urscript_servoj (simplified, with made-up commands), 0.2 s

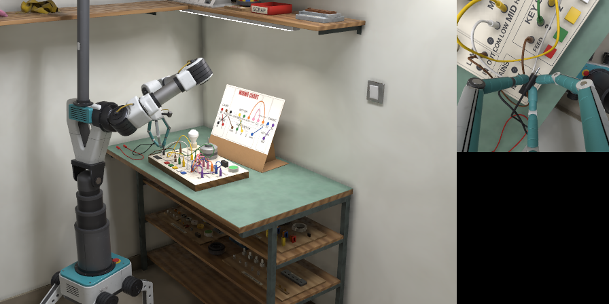R joints 139 39 -126 129 -76 67 98, 385 -115 936, 13 -4 -99, -93 34 -14, 12, tips 0 -14 199, 10 6 199, -10 6 198. Torso joints 275. Base. Camera -1764 -2046 1935, 77 54 -34, 58 -82 0
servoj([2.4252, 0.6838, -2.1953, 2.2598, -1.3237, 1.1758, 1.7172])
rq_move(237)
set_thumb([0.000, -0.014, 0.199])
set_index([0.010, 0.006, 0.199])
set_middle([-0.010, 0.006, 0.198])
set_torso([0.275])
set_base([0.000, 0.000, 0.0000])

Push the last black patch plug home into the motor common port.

servoj([2.3483, 0.6830, -2.2082, 2.3408, -1.4475, 1.1475, 1.8376])
rq_move(255)
set_thumb([0.000, -0.003, 0.195])
set_index([0.005, -0.002, 0.196])
set_middle([-0.006, -0.003, 0.196])
set_base([0.000, 0.000, -0.0002])
